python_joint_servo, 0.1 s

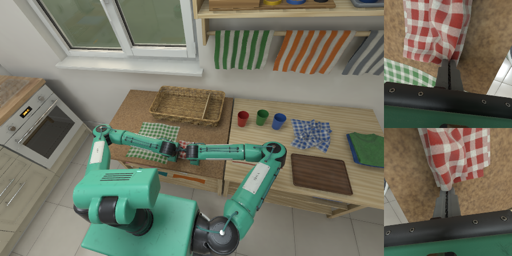R joints 85 29 -101 123 58 -83 8, 489 -61 45, 34 1 -94, 94 0 34, 2. L joints 80 31 -97 124 56 -86 5, 487 70 44, 34 -1 -94, -94 1 -34, 2. Torso joints 542. Base. Camera 19 -242 1038, 55 22 -80, 23 -97 -11
right.servo_j([1.475, 0.510, -1.766, 2.147, 1.009, -1.447, 0.143])
right.gripper.move(0.002)
left.servo_j([1.394, 0.549, -1.686, 2.164, 0.976, -1.498, 0.082])
left.gripper.move(0.002)
torso.move(0.542)
base.move(0.000, 0.000, 0.000)

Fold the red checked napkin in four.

right.servo_j([1.450, 0.500, -1.795, 2.186, 0.937, -1.470, 0.200])
left.servo_j([1.368, 0.544, -1.715, 2.204, 0.901, -1.518, 0.138])
left.gripper.move(0.003)
